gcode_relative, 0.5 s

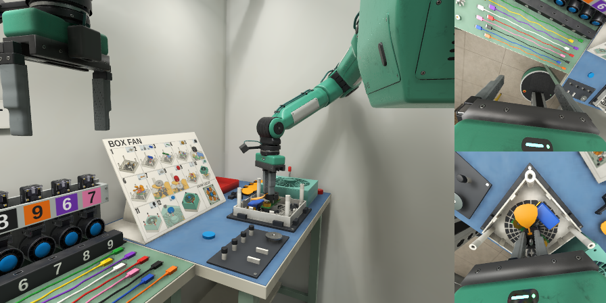R 361 -400 87, 0 1 -100, 67 -75 -1, 18. L 529 228 322, 0 0 -100, 0 -100 0, 110. Base. Camera 228 511 336, 29 -95 -13, -96 -30 1

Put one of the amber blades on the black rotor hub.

T1 G91 G1 X0.7 Y-0.5 Z14.0
